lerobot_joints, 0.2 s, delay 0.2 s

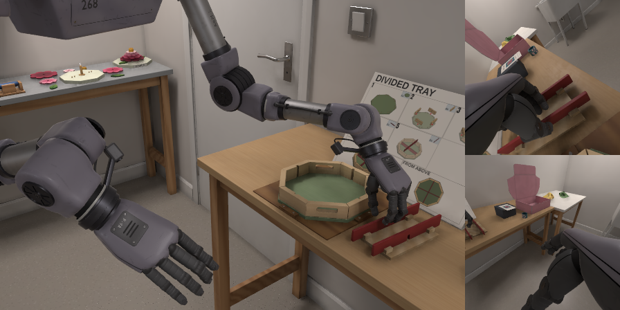R joints -18 12 130 31 -69 18, 379 -203 180, 0 50 -86, 100 0 0, 96, tips 15 -12 123, 26 105 124, 5 106 125, -16 106 122, -40 102 103. L joints 15 8 76 26 -58 -32, 557 287 50, 0 0 -100, -91 42 0, 22, tips 15 -29 125, 22 -66 125, 5 -66 125, -11 -40 66, -27 -38 59. Torso joints 586. Base. Camera 754 -594 610, -51 74 -43, 83 56 -1
{"right_j1.pos": -18.3, "right_j2.pos": 11.5, "right_j3.pos": 130.0, "right_j4.pos": 31.5, "right_j5.pos": -69.0, "right_j6.pos": 18.3, "right_grip.pos": 100, "right_thumb_x.pos": 15.0, "right_thumb_y.pos": -12.1, "right_thumb_z.pos": 123.1, "right_index_x.pos": 25.9, "right_index_y.pos": 105.5, "right_index_z.pos": 124.4, "right_middle_x.pos": 5.0, "right_middle_y.pos": 106.4, "right_middle_z.pos": 125.3, "right_ring_x.pos": -16.1, "right_ring_y.pos": 106.2, "right_ring_z.pos": 121.7, "right_little_x.pos": -39.7, "right_little_y.pos": 102.0, "right_little_z.pos": 103.2, "left_j1.pos": 15.4, "left_j2.pos": 7.9, "left_j3.pos": 75.7, "left_j4.pos": 26.1, "left_j5.pos": -58.4, "left_j6.pos": -32.0, "left_grip.pos": 23, "left_thumb_x.pos": 14.6, "left_thumb_y.pos": -28.8, "left_thumb_z.pos": 124.7, "left_index_x.pos": 22.2, "left_index_y.pos": -66.0, "left_index_z.pos": 125.3, "left_middle_x.pos": 5.0, "left_middle_y.pos": -65.7, "left_middle_z.pos": 125.2, "left_ring_x.pos": -11.3, "left_ring_y.pos": -39.8, "left_ring_z.pos": 65.9, "left_little_x.pos": -27.1, "left_little_y.pos": -37.9, "left_little_z.pos": 59.0, "t1.pos": 586.2, "forward.pos": 0.0, "left.pos": 0.0, "turn_left.pos": 0.0}

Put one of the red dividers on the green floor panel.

{"right_j1.pos": -18.3, "right_j2.pos": 11.5, "right_j3.pos": 130.0, "right_j4.pos": 31.5, "right_j5.pos": -69.0, "right_j6.pos": 18.4, "right_grip.pos": 100, "right_thumb_x.pos": 15.0, "right_thumb_y.pos": -12.0, "right_thumb_z.pos": 123.1, "right_index_x.pos": 25.9, "right_index_y.pos": 105.4, "right_index_z.pos": 124.4, "right_middle_x.pos": 5.0, "right_middle_y.pos": 106.3, "right_middle_z.pos": 125.3, "right_ring_x.pos": -16.1, "right_ring_y.pos": 106.2, "right_ring_z.pos": 121.8, "right_little_x.pos": -39.7, "right_little_y.pos": 102.0, "right_little_z.pos": 103.2, "left_j1.pos": 15.9, "left_j2.pos": 7.7, "left_j3.pos": 72.2, "left_j4.pos": 26.6, "left_j5.pos": -55.6, "left_j6.pos": -33.7, "left_grip.pos": 7, "left_thumb_x.pos": 14.6, "left_thumb_y.pos": -37.1, "left_thumb_z.pos": 124.7, "left_index_x.pos": 21.8, "left_index_y.pos": -57.7, "left_index_z.pos": 125.3, "left_middle_x.pos": 5.0, "left_middle_y.pos": -57.3, "left_middle_z.pos": 125.2, "left_ring_x.pos": -11.3, "left_ring_y.pos": -39.8, "left_ring_z.pos": 66.0, "left_little_x.pos": -27.5, "left_little_y.pos": -38.4, "left_little_z.pos": 58.7, "t1.pos": 586.2, "forward.pos": -0.1, "left.pos": 0.0, "turn_left.pos": 0.0}
